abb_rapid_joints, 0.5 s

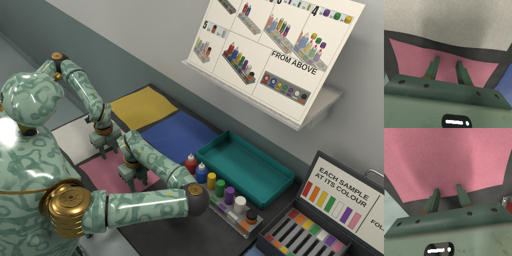R joints 98 35 -88 132 -135 114 -29, 390 -111 14, 0 0 -100, 100 -5 0, 40. L joints 117 31 -107 129 117 -90 29, 401 102 14, 0 1 -100, 100 -5 0, 40. Torso joints 175. Base. Camera 11 -803 962, 51 55 -66, 73 -68 0
T_ROB_R: MoveAbsJ [98.0,35.5,-87.6,131.7,-134.5,113.8,-28.7], vmax, fine, tool0;
T_ROB_R: g_MoveTo 40.4;
T_ROB_L: MoveAbsJ [117.3,31.4,-107.2,128.6,116.6,-90.2,29.5], vmax, fine, tool0;
T_ROB_L: g_MoveTo 40.2;
Set_torso [175.3];
Set_base [0.0,0.0,0.0];

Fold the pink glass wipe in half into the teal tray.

T_ROB_R: MoveAbsJ [97.8,35.6,-87.7,131.8,-134.7,113.6,-28.7], vmax, fine, tool0;
T_ROB_R: g_MoveTo 34.4;
T_ROB_L: MoveAbsJ [117.1,31.3,-107.3,128.5,116.4,-90.2,29.4], vmax, fine, tool0;
T_ROB_L: g_MoveTo 35.3;
Set_base [0.1,0.1,0.0];
